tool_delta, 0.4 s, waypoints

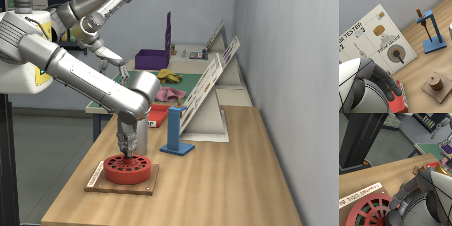R -108 483 1236, 1 100 1, -33 0 94, 32, tips 14 26 134, 25 74 136, 6 74 135, -11 71 131. L -204 404 1701, 0 100 0, -100 0 4, 33, tips 15 -26 134, 25 -75 135, 6 -75 135, -11 -76 132. Base. Camera 577, 1 29 96, 100 -3 0

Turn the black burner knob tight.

R500500500500502397501t499500500i500501500m500500500r500504500 L499500500500501500499t500500500i500500500m500499501r500501500 B500501500
